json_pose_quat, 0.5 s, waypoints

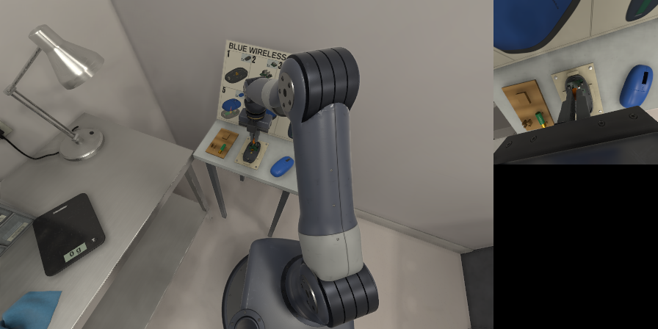R 533 230 912, 0 0 -100, -19 -98 0, 6. Base. Camera 10 167 1533, 53 10 -84, 18 -98 0
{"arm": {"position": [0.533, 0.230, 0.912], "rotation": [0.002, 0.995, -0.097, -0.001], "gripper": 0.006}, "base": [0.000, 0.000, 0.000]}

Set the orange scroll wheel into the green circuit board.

{"arm": {"position": [0.533, 0.229, 0.908], "rotation": [0.004, 0.995, -0.097, 0.000], "gripper": 0.000}}
